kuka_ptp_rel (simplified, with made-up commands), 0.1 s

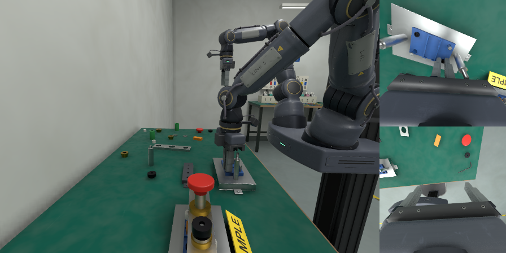R joints -2 7 12 100 -21 80 19, 391 -213 314, 0 0 -100, 0 -100 0, 110. L joints 28 40 29 110 -57 48 -125, 434 241 50, 0 0 -100, -28 96 0, 9. Torso joints 507. Base. Camera 540 787 314, 3 -97 -23, -100 -4 1

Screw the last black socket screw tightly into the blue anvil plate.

L: PTP_REL {A1 0.00, A2 0.04, A3 0.03, A4 -0.07, A5 0.08, A6 0.09, A7 -0.33}
L: GRIP(23.5)
